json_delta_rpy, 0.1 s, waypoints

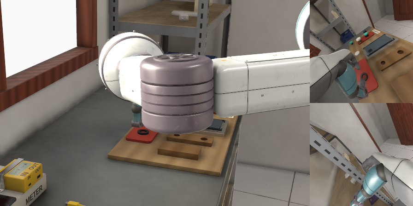R 467 -582 415, 65 -65 -39, -73 -67 -10, 119, tips 21 -14 152, 30 130 154, 6 130 155. L 631 -83 57, 0 0 -100, 18 98 0, 24, tips 24 -27 133, 25 -89 135, 9 -54 93. Camera 486 1124 535, 9 -94 -32, -99 -11 4

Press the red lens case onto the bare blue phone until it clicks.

{"right": {"position": {"x": -0.2, "y": -0.4, "z": 0.4}, "thumb": {"thumb_x": -0.1, "thumb_y": 0.1, "thumb_z": 0.0}, "middle": {"middle_x": -0.1, "middle_y": 0.0, "middle_z": 0.0}}, "left": {"position": {"x": -0.5, "y": -1.3, "z": -2.0}, "rotation": {"roll": 0.1, "pitch": -0.1, "yaw": -0.7}, "thumb": {"thumb_x": -0.3, "thumb_y": -0.8, "thumb_z": 0.0}, "index": {"index_x": -0.2, "index_y": -0.1, "index_z": 0.0}, "middle": {"middle_x": -0.8, "middle_y": 0.1, "middle_z": -0.4}}}
